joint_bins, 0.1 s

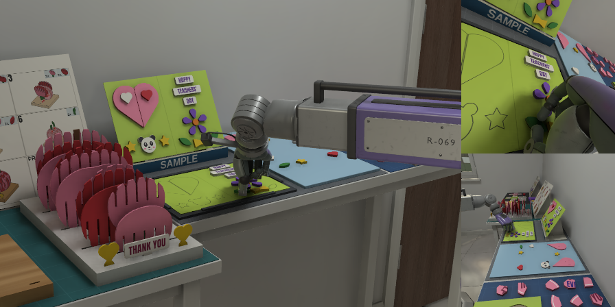R joints -13 86 77 -36 -73 73, 670 42 1, 0 -1 -100, 59 -81 1, 0, tips 18 36 104, 19 60 104, 7 33 75, -8 30 68, -17 31 60. Torso joints 546. Base. Camera -221 1232 601, 58 -75 -33, -78 -62 2

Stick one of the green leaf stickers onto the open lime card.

128 127 128 128 129 128 1 128 128 128 128 128 128 128 128 128 128 128 128 128 128 128 128 128 128 128
